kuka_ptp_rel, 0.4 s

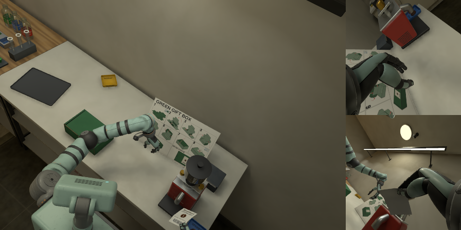R joints -17 30 32 132 153 -66 -47, 309 -278 1108, 54 77 -34, 20 28 94, 0, tips 11 35 104, 14 43 105, 4 45 105. L joints 72 31 -38 71 111 -110 5, 564 90 1026, -6 24 -97, -25 94 24, 31, tips 13 -18 105, 18 -61 105, 4 -61 106. Torso joints 280. Base. Camera -149 -272 2316, 59 24 -77, 57 -80 19

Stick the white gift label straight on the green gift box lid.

R: PTP_REL {A1 0.04, A2 0.02, A3 0.12, A4 -0.40, A5 0.38, A6 -0.32, A7 -0.08}
L: PTP_REL {A1 0.20, A2 -0.26, A3 -0.13, A4 -0.26, A5 -0.12, A6 0.01, A7 0.07}
L: GRIP(31.0)
SET_base({forward -14.4, left 114.7, turn_left -0.10})
